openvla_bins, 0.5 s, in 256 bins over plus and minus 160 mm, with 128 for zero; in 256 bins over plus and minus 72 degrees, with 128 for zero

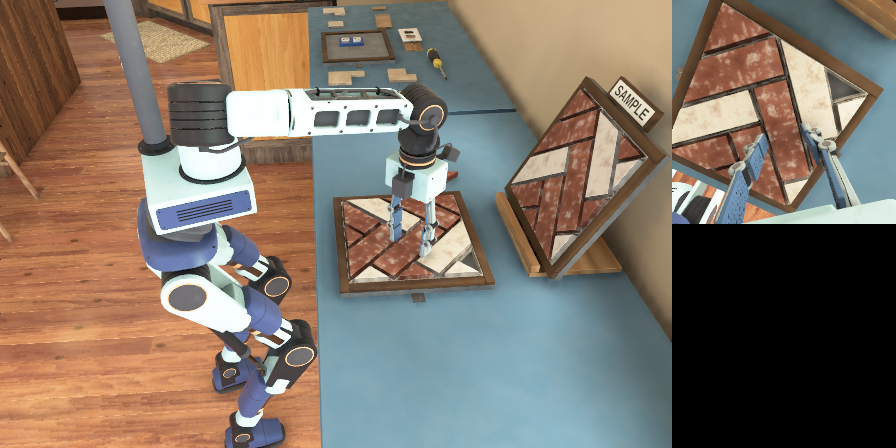R 147 28 1061, 3 77 63, 74 41 -53, 59. Base. Camera 1609, -3 -77 -63

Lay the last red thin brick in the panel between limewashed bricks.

155 65 163 129 148 144 84 128 128 128
